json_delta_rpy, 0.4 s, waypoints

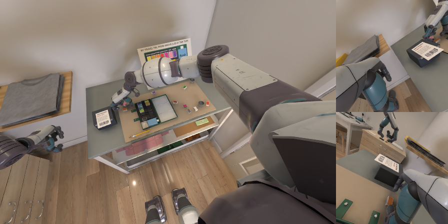R 672 123 32, -2 5 -100, 3 100 5, 29, tips 24 24 133, 24 93 135, 9 55 92. L 483 441 111, -1 0 -100, -100 -8 1, 17, tips 24 -32 133, 26 -84 135, 8 -54 93. Camera 101 -21 733, 53 -17 -83, -31 -95 0

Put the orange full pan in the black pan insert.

{"right": {"position": {"x": 0.9, "y": 1.4, "z": -4.0}, "rotation": {"roll": -0.3, "pitch": -0.8, "yaw": 1.0}, "thumb": {"thumb_x": 0.0, "thumb_y": -0.1, "thumb_z": 0.0}, "index": {"index_x": -0.5, "index_y": -0.1, "index_z": 0.0}, "middle": {"middle_x": 0.0, "middle_y": 0.0, "middle_z": 0.1}}, "left": {"position": {"x": -0.7, "y": -0.5, "z": 0.4}, "thumb": {"thumb_x": -0.1, "thumb_y": 0.2, "thumb_z": 0.1}, "index": {"index_x": 0.0, "index_y": -0.1, "index_z": 0.0}, "middle": {"middle_x": 0.0, "middle_y": 0.0, "middle_z": -0.1}}}
